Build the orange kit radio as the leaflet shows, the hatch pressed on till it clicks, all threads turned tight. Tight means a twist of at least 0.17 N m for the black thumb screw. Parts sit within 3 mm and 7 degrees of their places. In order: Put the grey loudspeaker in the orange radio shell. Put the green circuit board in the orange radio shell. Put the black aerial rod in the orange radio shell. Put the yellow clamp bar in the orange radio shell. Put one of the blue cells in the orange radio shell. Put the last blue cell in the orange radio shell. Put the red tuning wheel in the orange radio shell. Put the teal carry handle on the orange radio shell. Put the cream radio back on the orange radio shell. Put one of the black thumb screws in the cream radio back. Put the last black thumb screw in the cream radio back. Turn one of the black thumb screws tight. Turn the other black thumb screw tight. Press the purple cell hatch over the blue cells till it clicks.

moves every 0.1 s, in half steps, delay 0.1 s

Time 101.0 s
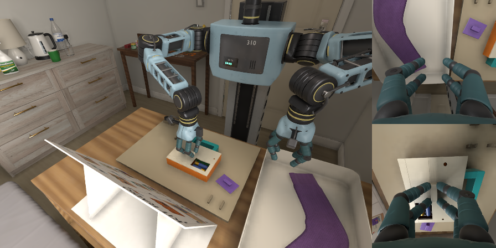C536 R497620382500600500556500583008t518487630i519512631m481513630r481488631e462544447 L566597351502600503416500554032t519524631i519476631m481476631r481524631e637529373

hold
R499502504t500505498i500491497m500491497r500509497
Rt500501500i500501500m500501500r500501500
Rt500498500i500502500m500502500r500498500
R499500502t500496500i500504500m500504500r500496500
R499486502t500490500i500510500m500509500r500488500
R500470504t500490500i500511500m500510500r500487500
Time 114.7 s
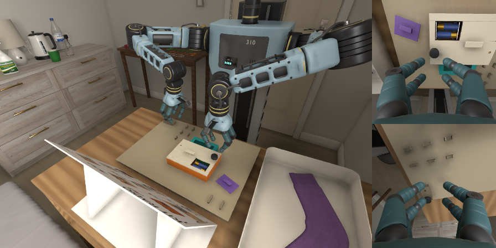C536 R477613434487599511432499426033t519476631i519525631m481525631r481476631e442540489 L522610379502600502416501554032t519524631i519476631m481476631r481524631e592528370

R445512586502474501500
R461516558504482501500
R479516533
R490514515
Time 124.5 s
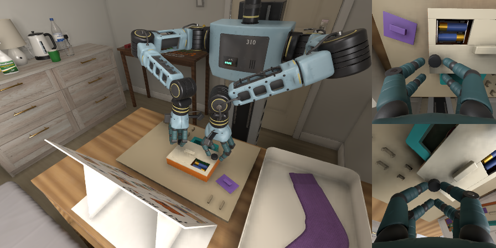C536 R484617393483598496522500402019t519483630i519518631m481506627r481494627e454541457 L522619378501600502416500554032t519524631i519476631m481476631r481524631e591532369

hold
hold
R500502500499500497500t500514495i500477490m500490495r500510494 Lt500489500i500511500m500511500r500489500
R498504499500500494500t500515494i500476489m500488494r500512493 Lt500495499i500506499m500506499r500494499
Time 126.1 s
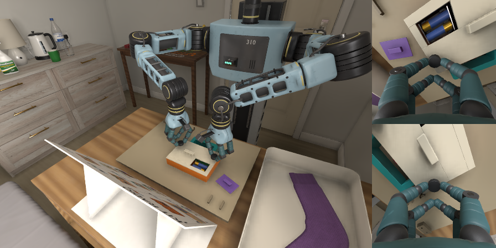C536 R487619398499600502407500464018t519483630i519518630m481506627r481495627e451544462 L523619376502600501461499592018t519518631i519484630m481494627r481506627e592533368

R522498498510656497500 L498498476500660500500e503514497
R521496491516656491500 L493498478499660502500e499516497
R518496487521654484500 L490498481499660502500e499518497
R514494484520654480500 L485498484499660502500e492518499
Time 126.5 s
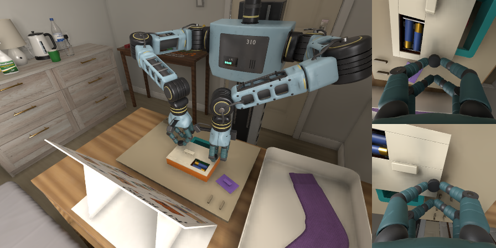C536 R490619398504600505411501546018t519483630i519517630m481506627r481495627e452544460 L523619372502600500545499590018t519518631i519483631m481494627r481506627e593535368

R509494482516654474500 L481498487499660502500e489516500
R502494482510656472500 L479500492500660500500e487516501
R498494482503656474500 L479498499500660500500e487518501
R495494483499656478500 L477498504499660502500e484514503
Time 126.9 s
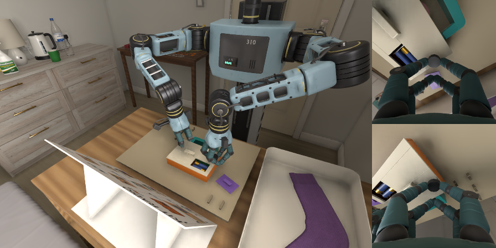C536 R492618395521598504476501597018t519483630i519517630m481506627r481495627e451546461 L520619370500600498597500524018t519517631i519483631m481494627r481506627e592538367

R493496485497656486500e478486547 L479500509499660502500e484514503
R492496486495656492500e485476535 L480498514499660502500e486510503
R489496490496654494500 L485498518499660502500
R488496491497654497500 L488498521499660502500
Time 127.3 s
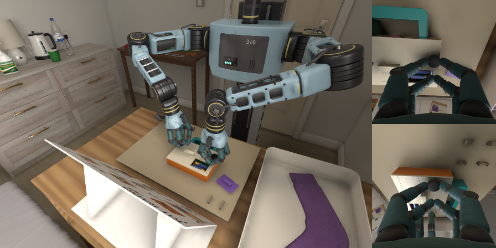C536 R491618392524595482558501582018t519483630i519517630m481506627r481495627e447545469 L516619371498600499581501441018t519517631i519483631m481494627r481506627e590540368

R487498495497654497500 L494500523500660500500
R485498499498656499500 L499498525498660499500e496510500
R485498501503656499500 L505498525498660499500e500504500
R484498503507648498500 L510498525499660502500e503502499
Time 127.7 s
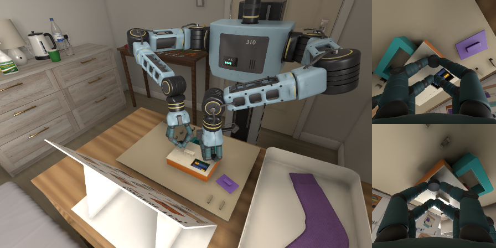C536 R489618390504595469599500512018t519483630i519517630m481506627r481495627e447542468 L515619374497600500507501400018t519517631i519483631m481494627r481506627e589542368

R489498502507608498500 L515498523500662500500e510504497
R493498502504564500500 L518498520500660500500t500485494i500525488e510502497
L522500517500660500500e510504497
L523500513500652500500e517504495
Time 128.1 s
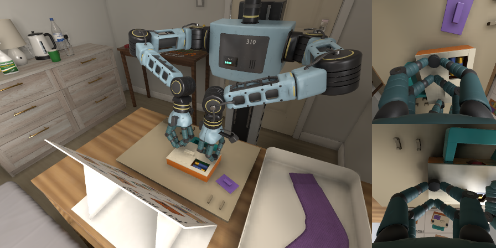C536 R486618390486596476586499449018t519483630i519517631m481506627r481495627e450542462 L516619377498600502428500431018t519517631i519483631m481494627r481506627e590542368

R499498502499502502500 L519498507500612500500
L513498505500566500500
R501498503
hold
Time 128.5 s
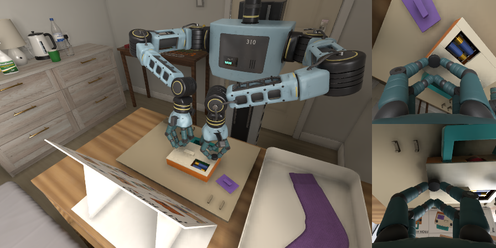C536 R486618390485596477583500445018t519483630i519517631m481506627r481495627e451542462 L519619379500600503400500491018t519517631i519483631m481494627r481506627e592543367

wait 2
Rt500512496i500481492m500491496r500509496 L502498501t500488495i500519492m500509495r500491495
Rt500504499i500493498m500497499r500503499 Lt500496499i500506498m500503499r500497499
R501496503t500499500i500501500m500501500r500499500 Lt500501500i500499500m500499500r500501500
Rt500497500i500503500m500503500r500497500 Lt500503500i500497500m500497500r500503500
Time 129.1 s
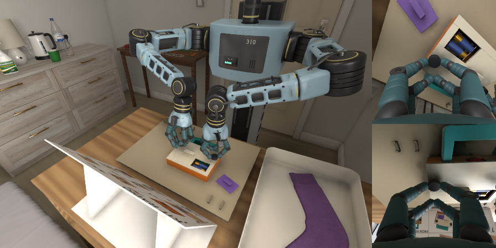C536 R486618390485596476584500445019t519483631i519518631m481506627r481494627e451542462 L519619379500600503400500495019t519519631i519483631m481494627r481506627e592543367

Rt500495500i500504500m500505500r500495500 Lt500505500i500495500m500495500r500505500
Rt500494500i500505500m500511502r500489502 Lt500506500i500494500m500489502r500511502
Rt500497500m500512503r500488503 Lt500503500i500496500m500488503r500512503
Ri500501500m500511503r500489503 Lm500489503r500511503
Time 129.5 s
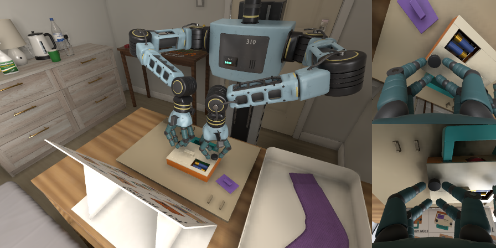C536 R486618391485596476584500445030t519477631i519523631m481514628r481487628e451541462 L519619379500600503400500495031t519524631i519477631m481487628r481513628e592543367

Rm500507502r500493502 Lt500499500m500493502r500507502
Rm500504501r500495501 L501498503m500495501r500505501
L499496502500492500500
Rm500502500 L494494500500450500500
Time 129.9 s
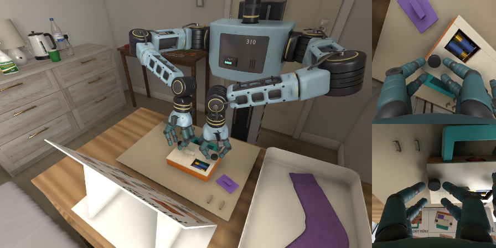C536 R486618391485596477584500445031t519477631i519524631m481522631r481478631e451541462 L519619379500600503400500495031t519524631i519476631m481478631r481522631e592543367

R502498501500492500500 L486492497500404500500e490498503
R506494500495454502500 L484490492500366500500e488492504
R511492500490410503500 L481488489500348500500e485488505
R515488501490376503500 L485492484500342500500e488492504
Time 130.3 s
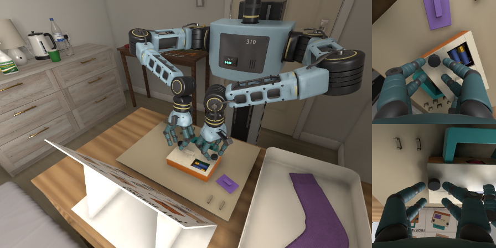C536 R487617390487596474590500456031t519477631i519524631m481524631r481477631e450541462 L517618378499600503415500447031t519524631i519476631m481477631r481523631e591542367

R516488502493360502500 L487494482500340500500e490496503
R516490504497354501500 L493498478500340500500e490494503
R516494504497352501500 L498498476500338500500e495490502
R514496507498350499500 L505500476500338500500
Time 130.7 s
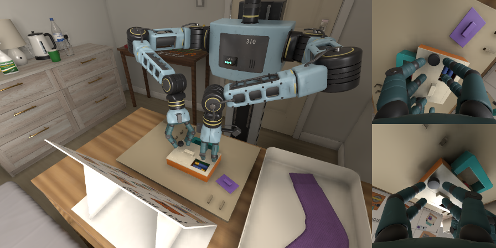C536 R489616391509595470596500528031t519477631i519524631m481524631r481477631e447541469 L515617375497600501485500401031t519524631i519476631m481477631r481523631e590541368

R514496509498350499500 L508498477500338500500
R512498513501348503500 L514500480500338500500e504492500
R513498516502348507500 L519498484500338500500e504490500
R511500517501348513500 L522498487500338500500e509488499
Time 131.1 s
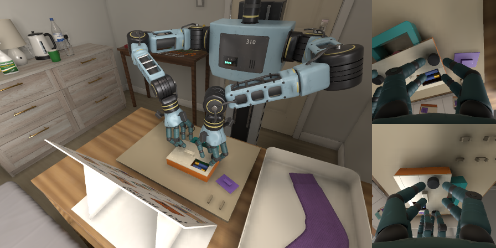C536 R491616392527595486545500589031t519477631i519524631m481524631r481477631e447544469 L516617371498600499567500426031t519524631i519476631m481477631r481523631e590539368

R510502519501350522500 L524498492500340500500e509488499
R503502520495350526500 L527500497500340500500e509488499
R499502521490350528500 L526500503501340498500e509490499
R494502521484350526500 L526500510501338498500e509490499
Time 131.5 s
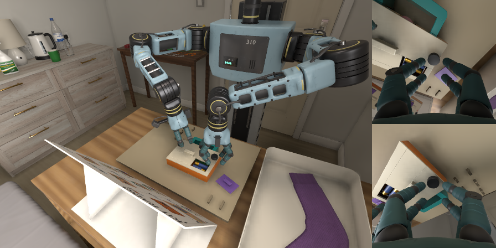C536 R492616395519598506466501594031t519477631i519524631m481524631r481477631e451545461 L520617370500600497600501504031t519524631i519476631m481477631r481523631e592537368

R490502520481350523500 L523498513500338500500e506488500
R486502516482352515500 L519498518500338500500e504486501
R481500512486352510500 L516498521500338500500e501484503
R478500507492352505500 L511500523500338500500e497488503
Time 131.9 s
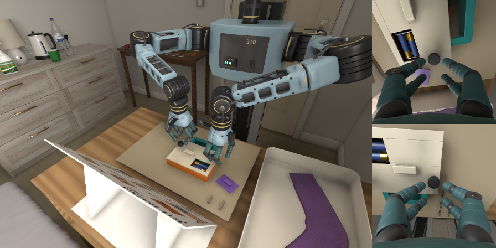C536 R490617398503600504408501539031t519477631i519524631m481524631r481477631e452543460 L523617371502600499560500580031t519524631i519476631m481477631r481523631e593535368

R478500502495350502500 L507502526501338498500e497490503
R478500496497350501500 L501506526500338500500e490490505
R479500492500350500500 L497508526500338500500e485492505
R483500487500350500500 L492508523500338500500e480490508
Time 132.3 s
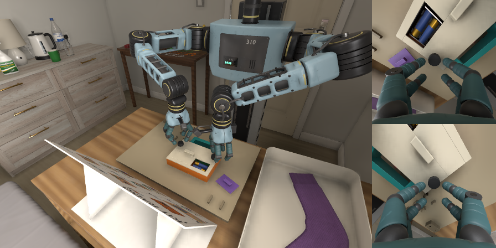C536 R486617398499600502409500460031t519477631i519524631m481524631r481477631e451543462 L524618375502600501477500597031t519524631i519476631m481477631r481523631e593533368

R487502484501350503500 L486508520500346500500e480492508
R492504482504350508500 L489504513500388500500e483496506
R495504479503350514500 L495502509500436500500e488498504
R501504479502350522500
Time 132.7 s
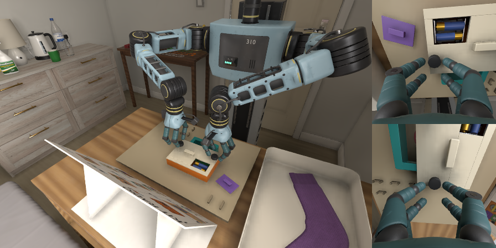C536 R484618395496600501467499406031t519477631i519524631m481524631r481477631e451543461 L522619378501600502416500555031t519524631i519476631m481477631r481523631e590531369

R507504481499358525500 L501500503
R507502488497396520500
R505502493498440512500
hold
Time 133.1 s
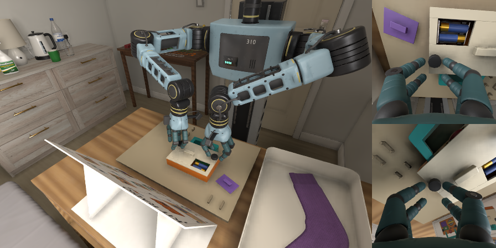C536 R484618392486599494536499407031t519477631i519524631m481524631r481477631e453542458 L522619378501600502413500549031t519524631i519476631m481477631r481523631e590531369

hold
hold
hold
Rt500505500i500494500m500495500r500505500 Lt500494500i500506500m500505500r500494500
Rt500502500i500498500m500498500r500502500 Lt500498500i500502500m500502500r500498500
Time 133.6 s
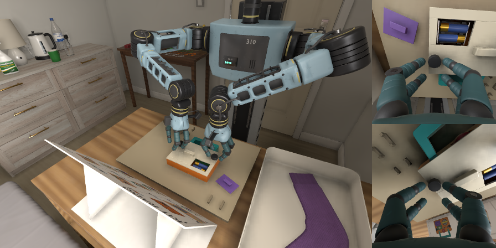C536 R484618392485599492542500409031t519477631i519524631m481524631r481477631e453542458 L522619378501600502413500549031t519524631i519476631m481477631r481523631e590531369

R502496501500502500500t500506498i500490497m500490497r500510497 L499498502500502500500t500494498i500510497m500510497r500490497
R502496501500504500500t500504500i500495500m500496500r500504500 Lt500499500i500505500m500505500r500495500
Rt500503501i500500501m500497501r500503501 L501498503500504500500t500501501
R500498504501512498500t500497501i500501500m500499501r500501501 Li500498501m500502502r500498502
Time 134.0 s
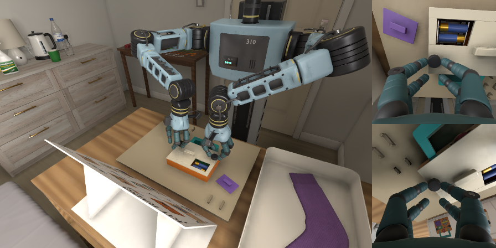C536 R484618392485599493541500409021t519482630i519519631m481517630r481483630e453542458 L521619378501600502413500549022t519520630i519482630m481484630r481516630e590531369

R499500508503548491500m500497501r500503501 L502498501500504500500t500499500i500501500m500501501r500499501
R497502514504590482500t500503499i500494498m500497499r500503499 Lt500492498i500510497m500508497r500492497
R497502520502626477500t500511497i500485495m500489496r500511496e491512514 Lt500487495i500520492m500516492r500484492
R499504525498646478500t500516494i500477491m500481491r500519491e485510522 L502498501500508500500t500484493i500524489m500521489r500479489
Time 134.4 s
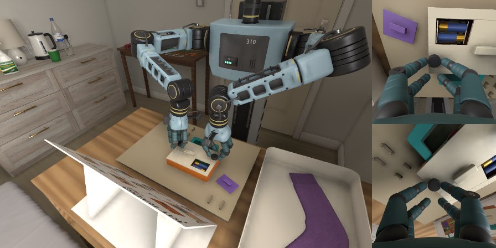C536 R484618393488599497522499402023t519480631i519520631m481515631r481485631e453542458 L522619378501600502414500551021t519519631i519482631m481486631r481514631e590531369

R504502525495654483500t500516494i500475489m500481490r500520490e489504517 L505498498500546500500m500515492r500485492
R511500523496656492500i500474489m500486493r500514493e491502514 L512498492500590500500t500484494i500524489m500513494r500487494e508512495
R516498521499658497500m500488494e496502505 L514498486500628500500e511514493
R519498518500658500500r500512494e499502502 L513498481500648500500e514512492
